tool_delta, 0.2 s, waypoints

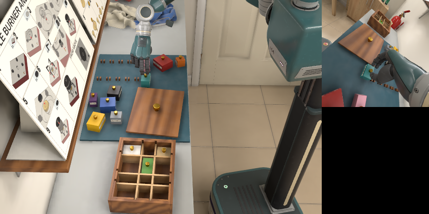R -63 960 1206, -1 100 -3, -11 -3 -99, 20, tips 15 30 124, 24 64 125, 6 64 125, -10 40 65, -21 39 60. Base. Camera 1043, 0 70 72, 100 0 0

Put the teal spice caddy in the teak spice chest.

R500500506500500500496t500504500i500496500m500495500r500500500l501500499 B500500500
